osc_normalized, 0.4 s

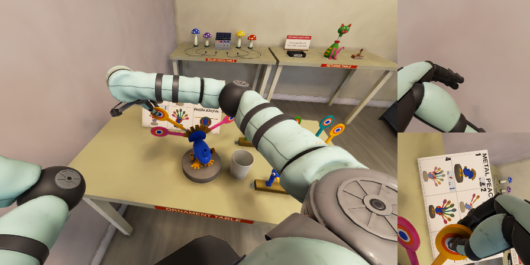R 566 -123 316, -6 -41 -91, 98 -18 1, 1, tips 13 31 104, 18 45 105, 4 45 105. L 408 448 570, 94 29 -20, 32 -93 17, 81, tips 13 10 103, 18 -89 104, 3 -89 105. Base. Head -28 43. Camera 68 -39 653, 65 -35 -68, -47 -88 0

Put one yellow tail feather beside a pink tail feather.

[-0.006, -0.032, -0.035, 0.000, 0.000, 0.000, 1.00, 0.000, 0.000, 0.000, 0.000, 0.000, 0.000, 0.000, 0.000, 0.000, 0.000, 0.000, 0.000, 0.000, 0.000, 0.000, -1.00, 0.000, 0.000, 0.000, 0.000, 0.000, 0.000, 0.000, 0.000, 0.000, 0.000, 0.000, 0.000, 0.000, 0.000]
